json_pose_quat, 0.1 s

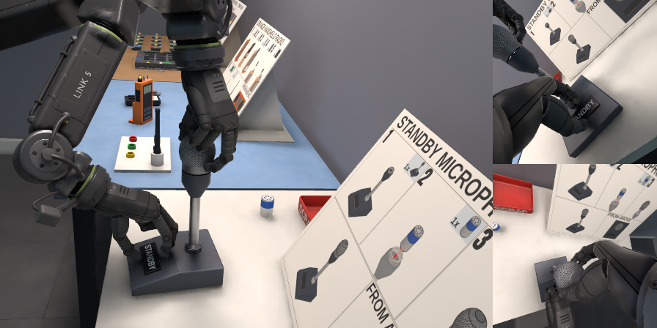R 477 -5 199, -32 30 -90, 64 -63 -44, 45, tips 13 12 105, 20 69 105, 5 69 105, -8 34 50, -18 34 45. L 414 -12 37, 27 3 -96, -96 3 -27, 27, tips 14 -19 104, 20 -58 105, 5 -59 105, -8 -34 54, -18 -33 49. Base. Camera 427 -625 448, 17 90 -40, 98 -15 8
{"right": {"position": [0.477, -0.005, 0.199], "rotation": [0.207, -0.897, -0.380, 0.090], "gripper": 0.045, "thumb": [0.013, 0.012, 0.105], "index": [0.020, 0.069, 0.105], "middle": [0.005, 0.069, 0.105], "ring": [-0.008, 0.034, 0.050], "little": [-0.018, 0.034, 0.045]}, "left": {"position": [0.414, -0.012, 0.037], "rotation": [0.109, -0.692, 0.709, -0.082], "gripper": 0.027, "thumb": [0.014, -0.019, 0.104], "index": [0.020, -0.058, 0.105], "middle": [0.005, -0.059, 0.105], "ring": [-0.008, -0.034, 0.054], "little": [-0.018, -0.033, 0.049]}, "base": [0.000, 0.000, 0.000]}

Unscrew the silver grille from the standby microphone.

{"right": {"position": [0.478, -0.005, 0.198], "rotation": [0.163, -0.710, -0.667, 0.157], "gripper": 0.030, "thumb": [0.015, 0.032, 0.101], "index": [0.019, 0.057, 0.104], "middle": [0.005, 0.057, 0.103], "ring": [-0.008, 0.034, 0.049], "little": [-0.018, 0.033, 0.044]}, "left": {"position": [0.414, -0.011, 0.031], "rotation": [0.106, -0.692, 0.710, -0.077], "thumb": [0.013, -0.019, 0.104], "middle": [0.005, -0.058, 0.105], "little": [-0.018, -0.033, 0.048]}}
